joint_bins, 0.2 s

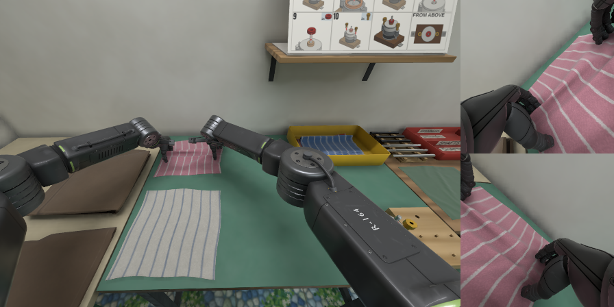R joints 84 -7 -92 39 -123 60 -124, 690 62 14, 1 0 -100, 100 1 1, 54, tips 13 10 105, 17 77 107, 3 76 105, -10 76 102, -23 78 91. L joints 88 42 -100 74 65 -49 45, 679 256 13, 2 0 -100, -100 -2 -2, 49, tips 12 -6 105, 18 -67 106, 3 -69 105, -10 -68 102, -22 -70 92. Torso joints 595. Base. Head 0 40. Camera 138 1 475, 76 0 -64, 0 -100 0

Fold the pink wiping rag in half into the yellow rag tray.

128 130 127 134 127 130 132 151 128 129 127 128 127 128 128 126 128 128 127 128 128 126 129 128 128 128 128 128 128 128 143 129 128 128 128 130 128 128 127 128 128 131 128 127 133 128 128 128 128 128 128 128
